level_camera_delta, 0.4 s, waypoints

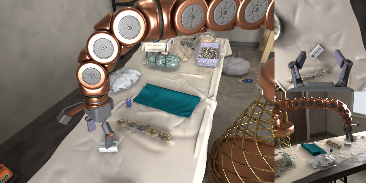R -158 397 336, -13 98 -12, -71 -1 71, 85. Camera 457, -6 57 82, 99 10 0

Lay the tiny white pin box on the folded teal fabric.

R514499499498438500503
